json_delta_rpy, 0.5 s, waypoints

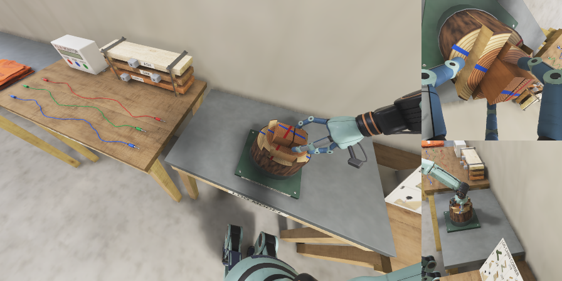R 385 -16 994, 9 56 -83, 13 82 56, 91, tips 0 -55 147, 46 26 147, -46 26 147. Base. Camera 47 226 1417, 54 12 -83, 22 -97 0

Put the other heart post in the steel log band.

{"arm": {"position": {"x": -1.9, "y": -7.9, "z": 35.1}, "rotation": {"roll": -2.7, "pitch": -2.0, "yaw": -2.3}, "grip": 0.98, "thumb": {"thumb_x": 0.0, "thumb_y": -27.3, "thumb_z": 0.1}, "index": {"index_x": 24.0, "index_y": 14.6, "index_z": 0.1}, "middle": {"middle_x": -24.0, "middle_y": 14.6, "middle_z": 0.1}}}
